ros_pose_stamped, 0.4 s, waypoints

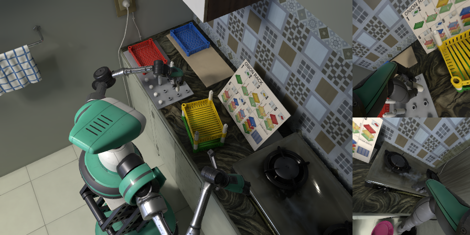R 341 -428 1143, 0 1 -100, 86 -51 0, 96, tips 15 -12 123, 21 106 124, 4 106 125, -13 107 122, -28 104 102. L 536 216 1048, 1 1 -100, -100 3 -1, 13, tips 15 -32 124, 24 -59 126, 7 -61 125, -10 -42 57, -22 -42 51. Base. Camera -124 -688 2438, 32 44 -84, 80 -60 -1
right_pose: {position: {x: 0.3409, y: -0.4284, z: 1.1426}, orientation: {x: -0.869, y: -0.496, z: -0.004, w: 0.002}}
right_gripper: {position: 0.0960}
right_thumb: {thumb_x: 0.0149, thumb_y: -0.0120, thumb_z: 0.1231}
right_index: {index_x: 0.0211, index_y: 0.1057, index_z: 0.1242}
right_middle: {middle_x: 0.0040, middle_y: 0.1063, middle_z: 0.1253}
right_ring: {ring_x: -0.0125, ring_y: 0.1067, ring_z: 0.1216}
right_little: {little_x: -0.0281, little_y: 0.1044, little_z: 0.1022}
left_pose: {position: {x: 0.5359, y: 0.2162, z: 1.0481}, orientation: {x: -0.697, y: 0.717, z: 0.002, w: 0.007}}
left_gripper: {position: 0.0130}
left_thumb: {thumb_x: 0.0153, thumb_y: -0.0320, thumb_z: 0.1242}
left_index: {index_x: 0.0239, index_y: -0.0594, index_z: 0.1255}
left_middle: {middle_x: 0.0069, middle_y: -0.0605, middle_z: 0.1254}
left_ring: {ring_x: -0.0101, ring_y: -0.0419, ring_z: 0.0567}
left_little: {little_x: -0.0217, little_y: -0.0418, little_z: 0.0513}
base: {forward: 0.0000, left: 0.0000, turn_left: 0.000}

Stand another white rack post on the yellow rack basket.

right_pose: {position: {x: 0.3408, y: -0.4284, z: 1.1427}, orientation: {x: -0.869, y: -0.496, z: -0.004, w: 0.002}}
left_pose: {position: {x: 0.5068, y: 0.1308, z: 1.0779}, orientation: {x: -0.653, y: 0.758, z: 0.001, w: 0.002}}
left_gripper: {position: 0.0000}
left_thumb: {thumb_x: 0.0172, thumb_y: -0.0486, thumb_z: 0.1192}
left_index: {index_x: 0.0221, index_y: -0.0503, index_z: 0.1225}
left_middle: {middle_x: 0.0063, middle_y: -0.0524, middle_z: 0.1222}
left_ring: {ring_x: -0.0105, ring_y: -0.0422, ring_z: 0.0565}
left_little: {little_x: -0.0214, little_y: -0.0419, little_z: 0.0513}
